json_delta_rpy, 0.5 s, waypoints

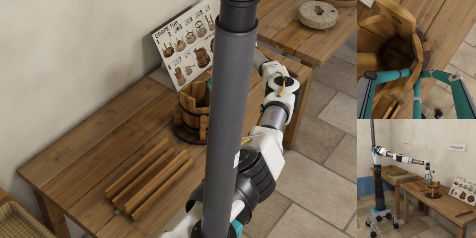R 478 -757 192, 10 -8 -99, -99 -2 -10, 7, tips 0 -16 199, 5 4 198, -6 5 197. Base. Camera -272 390 1459, 45 -54 -71, -77 -64 0

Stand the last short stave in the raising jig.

{"arm": {"position": {"x": -1.5, "y": -0.3, "z": -14.2}, "rotation": {"roll": 0.0, "pitch": -2.1, "yaw": -0.2}, "thumb": {"thumb_x": -1.0, "thumb_y": 22.9, "thumb_z": -8.7}, "index": {"index_x": -2.5, "index_y": -13.7, "index_z": -3.2}, "middle": {"middle_x": 9.7, "middle_y": -18.0, "middle_z": -7.8}}}
